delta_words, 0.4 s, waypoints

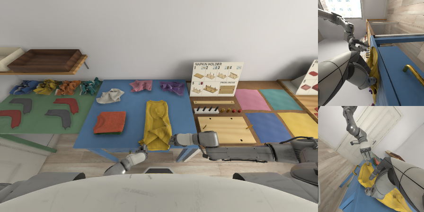R 90 704 202, -41 91 11, -91 -42 3, 14, tips 15 29 134, 16 72 135, 7 47 80, -11 43 71. L -101 719 196, 7 53 84, -98 19 -4, 0, tips 17 -41 134, 18 -57 135, 7 -49 67, -11 -46 61. Base. Head 0 54. Camera 1529, 0 81 59, 100 0 0

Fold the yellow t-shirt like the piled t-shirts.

R right 3 up 29 away 10 tipnear 5 cw 8 tipright 8 open 3t500497500i500503500m500500500r500500500 L right 0t502484494i503514494m500500500r500501500 B500500500
